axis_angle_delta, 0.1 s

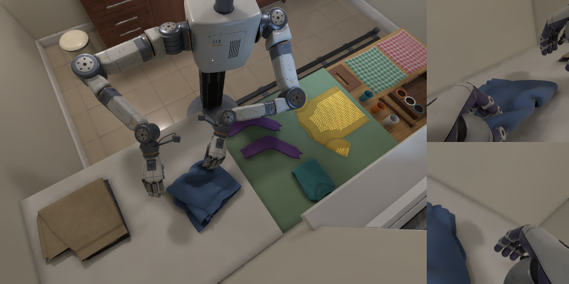R 621 -379 97, 36 -3 -93, 93 -9 36, 62, tips 15 8 125, 21 85 126, 4 85 125, -13 86 122, -27 86 110. L 554 -186 52, 26 -48 -84, -93 12 -36, 3, tips 16 -42 123, 20 -60 126, 3 -59 125, -13 -55 122, -28 -54 109. Base. Camera 796 -230 914, -36 11 -93, 22 97 3

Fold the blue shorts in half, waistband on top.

right position: -0.7 2.6 -0.6; rotation: -0.64 0.26 -0.72 0.7; gripper: 6.2; thumb: 0.0 0.0 0.0; index: 0.0 0.0 0.0; middle: 0.0 0.1 0.0; ring: 0.0 0.0 0.0; little: -0.1 0.2 -0.1
left position: 0.0 0.0 -0.1; rotation: -0.91 0.12 -0.40 5.7; gripper: 0.0; thumb: 0.3 -2.6 -1.2; index: 0.0 1.9 -0.8; middle: 0.1 0.7 -0.3; ring: 0.1 0.2 -0.1; little: 0.0 0.0 0.0
base: 0.0 0.0 0.0
